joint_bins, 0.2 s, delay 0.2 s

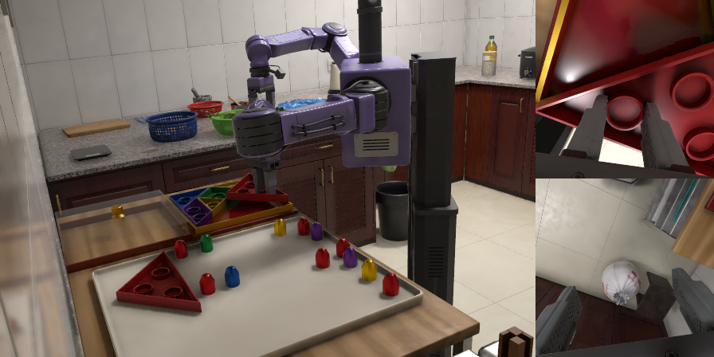R joints 150 61 46 123 85 104 -140, 400 -245 200, 0 0 -100, 36 93 0, 94. L joints 90 48 83 133 -62 -103 -13, 346 113 49, 0 0 -100, 77 -64 0, 37. Torso joints 725. Base. Camera 94 1388 502, 18 -93 -31, -98 -16 -8

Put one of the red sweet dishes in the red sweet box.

128 128 128 128 128 128 128 255 127 127 127 127 125 130 128 79 128 128 128 128
